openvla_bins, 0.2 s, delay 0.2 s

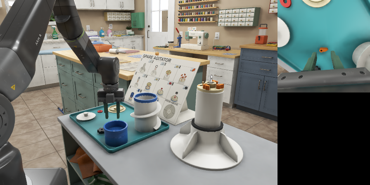R -117 103 944, 2 95 31, 100 -1 -1, 39. Base. Camera 437, -2 -95 -31

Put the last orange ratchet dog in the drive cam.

128 137 131 128 128 128 56 128 128 128
